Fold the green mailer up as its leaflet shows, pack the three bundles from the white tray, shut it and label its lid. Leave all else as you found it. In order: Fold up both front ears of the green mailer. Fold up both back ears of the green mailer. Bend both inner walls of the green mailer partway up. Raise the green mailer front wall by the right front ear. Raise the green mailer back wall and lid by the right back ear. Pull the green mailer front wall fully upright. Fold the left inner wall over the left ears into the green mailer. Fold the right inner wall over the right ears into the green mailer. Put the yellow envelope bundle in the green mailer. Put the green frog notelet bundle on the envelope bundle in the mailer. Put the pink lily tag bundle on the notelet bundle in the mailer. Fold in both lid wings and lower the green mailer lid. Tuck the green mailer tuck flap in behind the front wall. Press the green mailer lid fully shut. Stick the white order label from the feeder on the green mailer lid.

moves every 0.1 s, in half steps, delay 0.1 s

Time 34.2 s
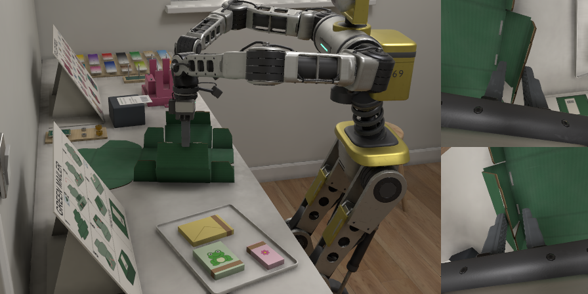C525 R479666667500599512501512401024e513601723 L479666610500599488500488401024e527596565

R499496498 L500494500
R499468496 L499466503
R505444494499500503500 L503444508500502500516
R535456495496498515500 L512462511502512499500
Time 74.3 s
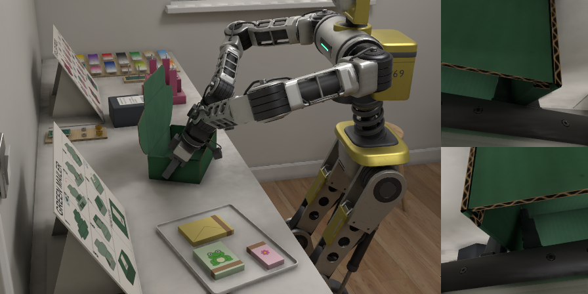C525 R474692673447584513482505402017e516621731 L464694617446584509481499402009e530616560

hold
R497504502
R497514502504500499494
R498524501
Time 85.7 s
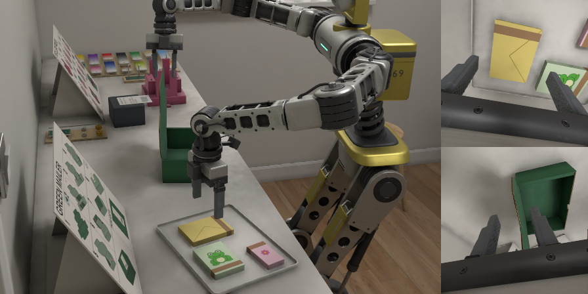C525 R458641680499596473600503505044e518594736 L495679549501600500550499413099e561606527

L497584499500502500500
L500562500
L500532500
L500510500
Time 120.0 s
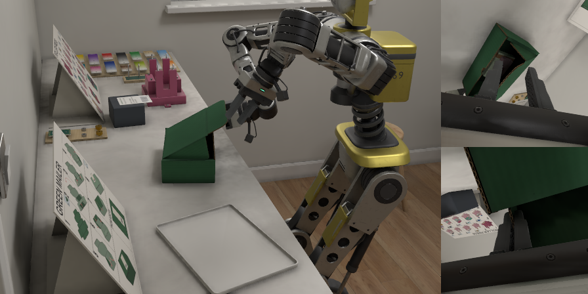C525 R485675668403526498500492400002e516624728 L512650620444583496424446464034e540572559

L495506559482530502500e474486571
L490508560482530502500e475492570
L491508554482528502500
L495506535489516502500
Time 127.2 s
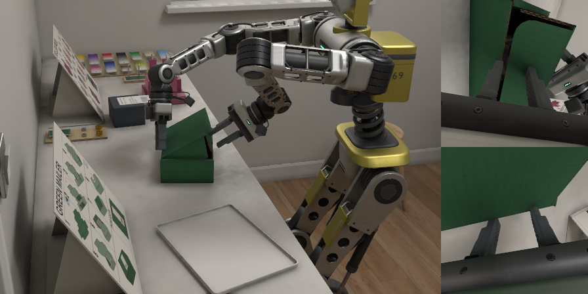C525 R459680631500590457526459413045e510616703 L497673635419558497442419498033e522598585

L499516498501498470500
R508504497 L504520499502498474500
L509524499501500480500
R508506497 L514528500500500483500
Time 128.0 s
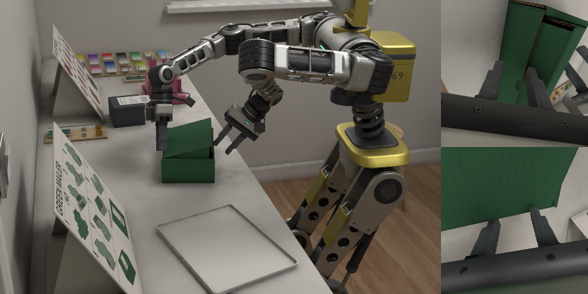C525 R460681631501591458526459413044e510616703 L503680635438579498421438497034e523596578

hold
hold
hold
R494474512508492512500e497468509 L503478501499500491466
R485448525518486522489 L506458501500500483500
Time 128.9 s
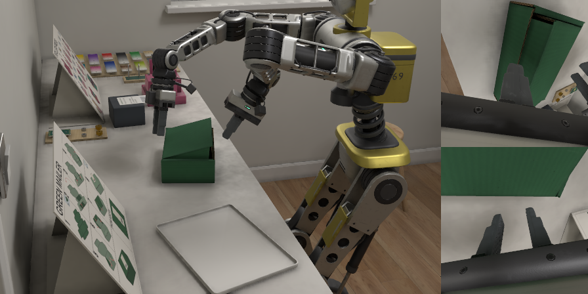C525 R456670639489595470542477412034e510605709 L505670635450587498413450496000e527588574

R490492560520482525500 L467484508501500480500
R489494568518482526500e511468548 L458486509501500480500
R489494573518482526500 L456488511501500480500
R489492573520482525500 L459494511500500478500
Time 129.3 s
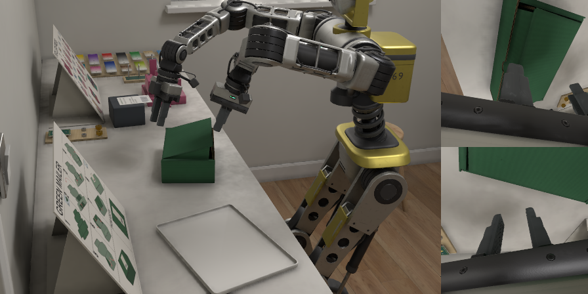C525 R454668653473594481557500418034e512598718 L498666637464593498407464496000e527587572

R491494572520482525500 L471524510501500473500
R489494573520482525500 L482552510501500470500
R489494573520482525500e522480546 L492556506501500473500e484544523
R491492572520482525500 L498546501501500480500e490534517
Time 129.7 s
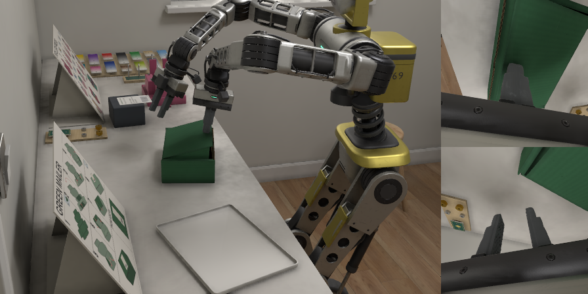C525 R452666669457589490565523428034e516594730 L491671639484599499401484495000e524594576

R493490571520482525500 L502542499500500483500e492536513
R493492571520484525500e529506556 L502540499500500483500e495532511
R493492571518484526500e532520561 L499524498500500490500
R493492571518482526500e536518560 L496502498
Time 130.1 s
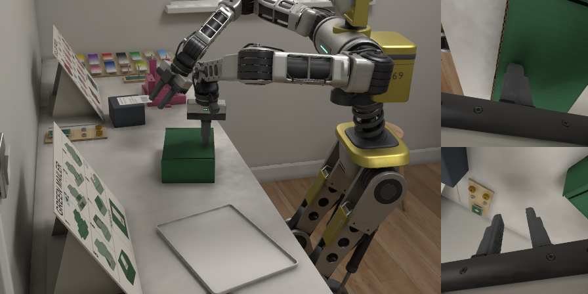C525 R450664687439579496567549444034e524593745 L491681640500600500400500495000e522602579

R494490569520482525500e539528560 L487468492
R494488569520482525500e542532558 L473434485
R495488571520482525500e547524555 L453428474
R497490570518482526500e551520550 L437440465
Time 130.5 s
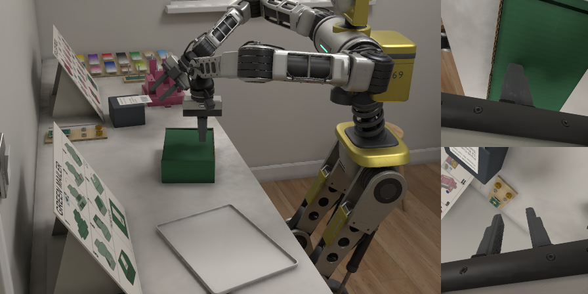C525 R448661702425566497562569462034e533599757 L487671637500600500400500495000e523597578

R496490568518482526500e552532547 L430448461
R498490567520484525500 L435452465
R499492562519484528500 L461472478
R499494554519482528500
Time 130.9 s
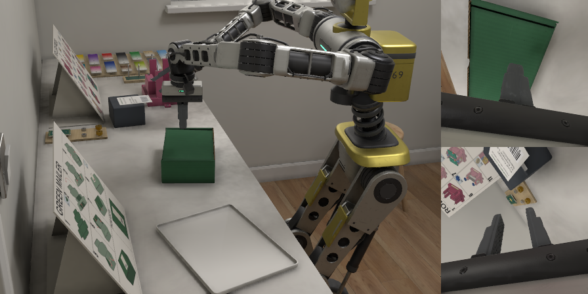C525 R448659717414550495550584481034e545605767 L473660629500600500400500495000e523595579

R502500559518482526500 L499500498
R505510564518482526500
R511522558520484525500
R514530549518484522500
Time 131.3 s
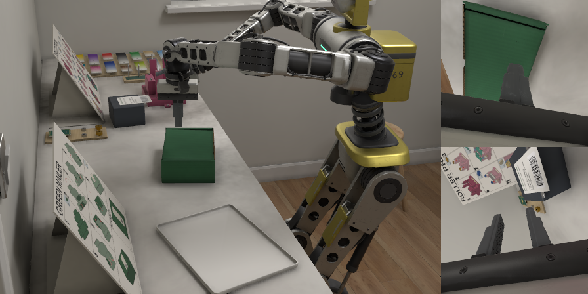C525 R449661731406533489533594499034e555611773 L473660629500600500400500495000e523595579

R512522531511488516500
R505510511
hold
hold
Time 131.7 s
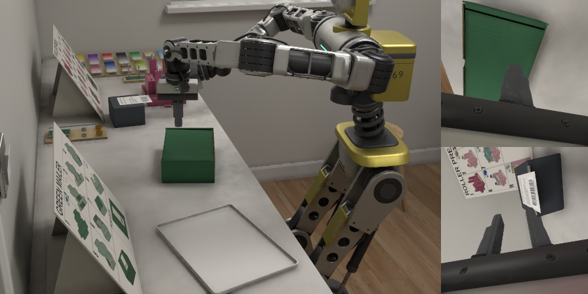C525 R451665736405525484524597508034e558613773 L473660629500600500400500495000e523595579

hold
hold
R480534499
R460566498502500499500
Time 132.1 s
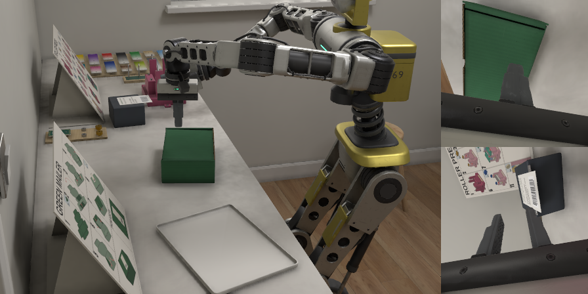C525 R450665736404525484524597508034e558613773 L473660629500600500400500495000e523595579

R455566495
R458544495
R459526494
R462514494
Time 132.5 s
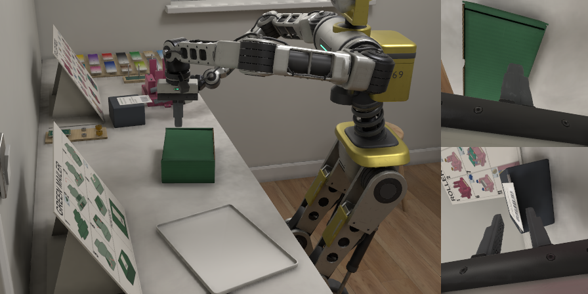C525 R440678735405526484525597508034e547620767 L473660629500600500400500495000e523595579

R473492497
R486476497
hold
R503498501500500500485
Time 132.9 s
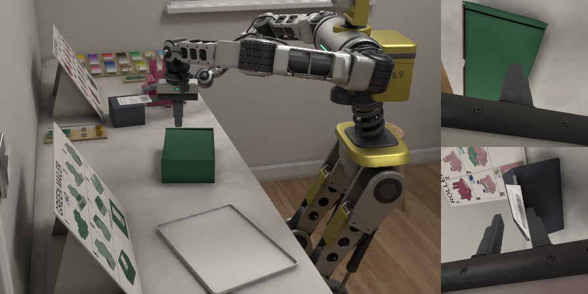C525 R435676734405526484525597508034e543621765 L473660629500600500400500495000e523595579

R504506502
R504510502
hold
hold
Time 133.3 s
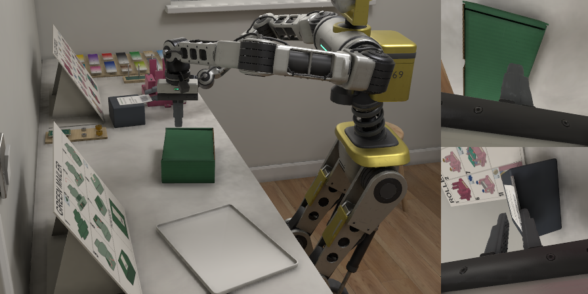C525 R436677734405526484525597508019e543622765 L473660629500600500400500495000e523595579

hold
R500500500500500500481
hold
hold
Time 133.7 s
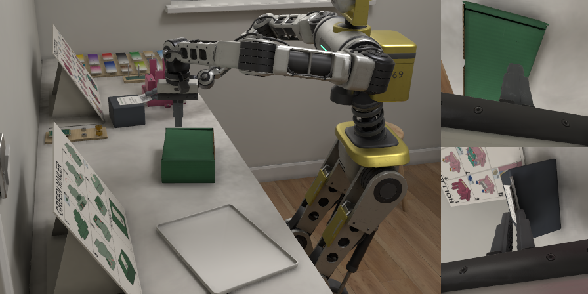C525 R436677734405526484525596508000e543622765 L473660629500600500400500495000e523595579

hold
hold
hold
R506478498
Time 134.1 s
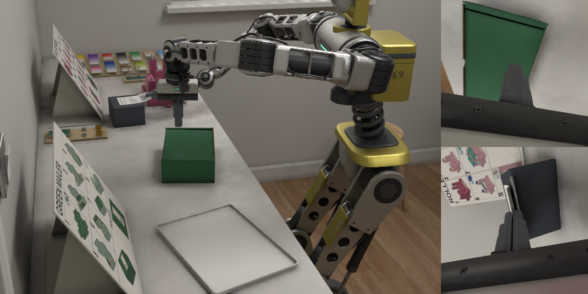C525 R436677734405526484525597508000e543622765 L473660629500600500400500495000e523595579

R518438495
R537420479501500502500
R550432456501504504500
R557460434499508506500
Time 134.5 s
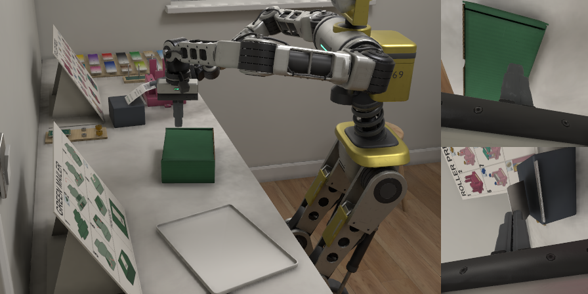C525 R442664731404525485524597508000e548616769 L473660629500600500400500495000e523595579

R555480421499508506500
R552492413497508507500e473504485
R547498409497508507500
R546500408500508507500
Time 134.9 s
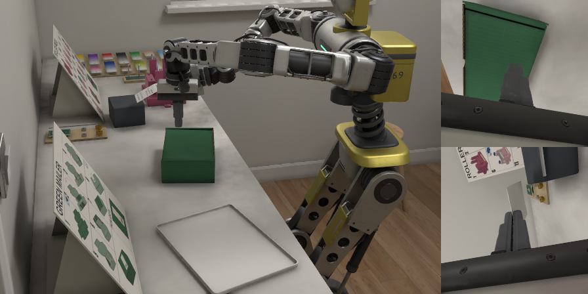C525 R454660713403520491520598506000e548614769 L473660629500600500400500495000e523595579

R546502408500508507500
R546502408497508507500
R545502411497508507500e438532438
R545500411499510506500
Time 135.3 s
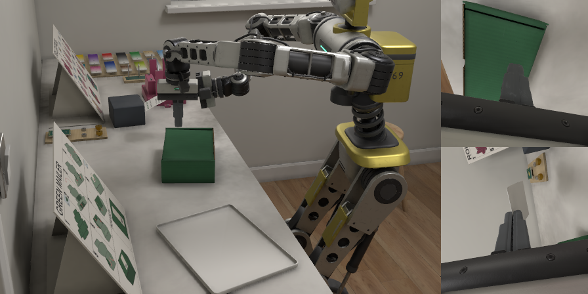C525 R466661690401515497515599503000e533622756 L473660629500600500400500495000e523595579

R547500409499510506500
R547502409497508507500
R547504409498510508500e457552399
R547506409500510507500e464548391
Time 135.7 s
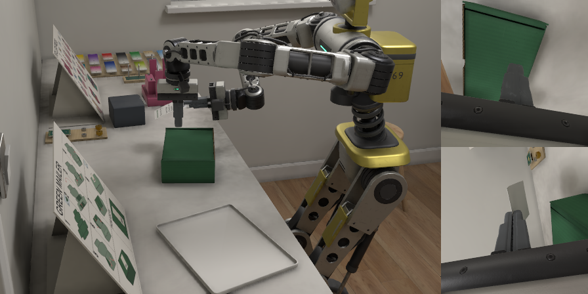C525 R475661673401511503511599501000e524630742 L473660629500600500400500495000e523595579

R548512411499508506500e485560396 L500500500
R549516413499506506500e510578406
R549518413499506506500e531590408
R540516434499506506500e534570430
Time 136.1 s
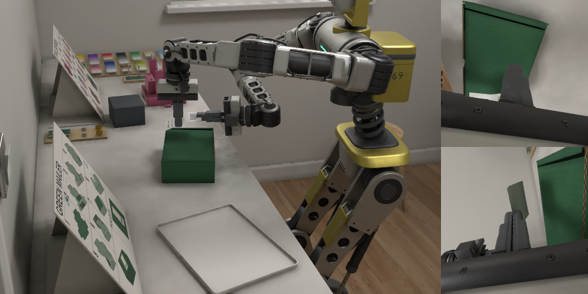C525 R486664653401507509507600500000e521644719 L473660629500600500400500495000e523595579

R518508470e519532468
hold
R498500501
hold
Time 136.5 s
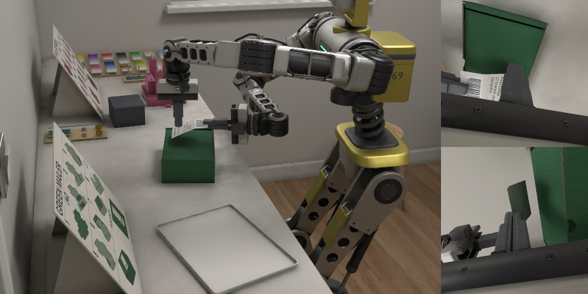C525 R490666647401505511505600500000e525653710 L473660629500600500400500495000e523595579

R500512500 L497510514
R499532503499500498500e522526507 L491526540
R499546503e534538511 L486540558
R499548503e536538509 L488546560
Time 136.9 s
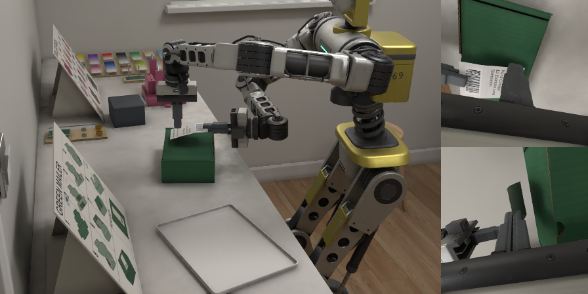C525 R489670647401506512506600500000e527656710 L471664635500600500400500495000e522597583

R499538503e527528508 L490550553
L495554549
L497552538
R500500500 L500546517
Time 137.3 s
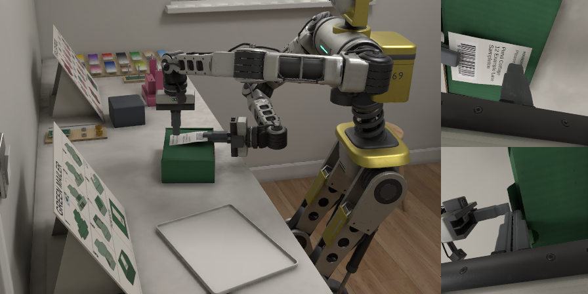C525 R489676648401506511506600499000e533662712 L469677647500600500400500495000e521608599

R500498500500500500510 L498532501
R500494500500500500509e507504503 L499514498
R507492500e515512504 L499510498500502500500
R519498499e525522505
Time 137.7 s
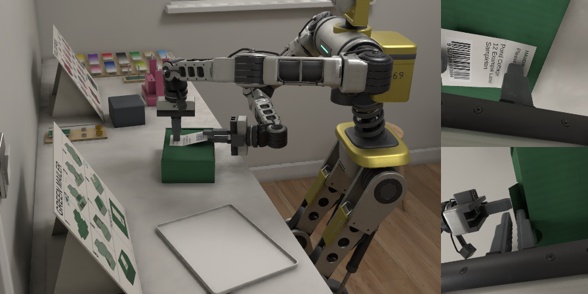C525 R490675648401506511506600500009e533662712 L469680647500600500400500495000e521610600

R527498501e529526504
R528498502e532526505
R522486511499498498500e531522517
R512464528499496496500e530514540
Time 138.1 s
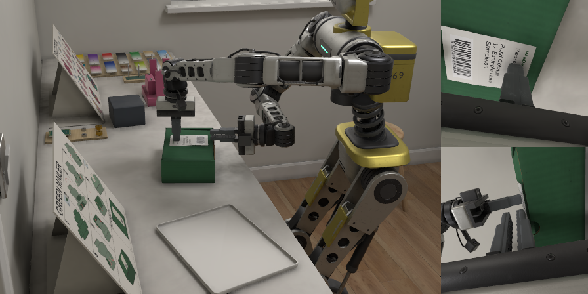C525 R495675648401506511506600499009e540667713 L469680647500600500400500496000e521610600

R496458551499494496500e533508562
R477468569501494497500e529494582
R466478577501494497500 L500504500
R461482578499494496500 L500492500
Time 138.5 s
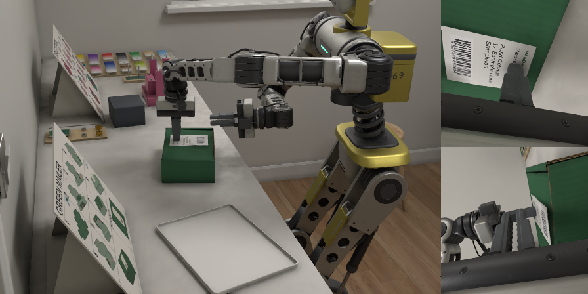C525 R493667660401509507509600500009e546668726 L469680647500600500400500496000e521610600

R462482579499494496500 L514486500500500500528
R463480581499494496500 L542488501e498472465
R473484560501496497540 L559496501e499472457
R488492528500498500540 L563500500e502476457
